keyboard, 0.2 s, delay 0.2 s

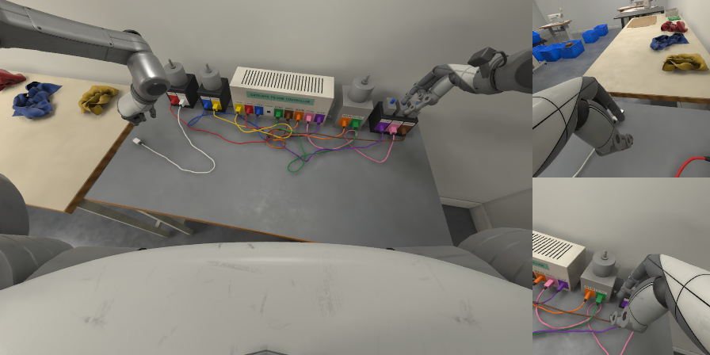R 393 342 410, -33 94 9, 26 0 96, 13, tips 15 30 134, 17 71 135, 7 47 80, -11 43 71. L -434 462 494, -14 91 38, 93 0 36, 13, tips 15 -30 134, 16 -72 136, 7 -47 80, -11 -43 71. Base. Head 0 62. Camera 1389, 0 88 47, 100 0 0

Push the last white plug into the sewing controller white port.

R> x1 L> a16 f12 s18 q10 x1
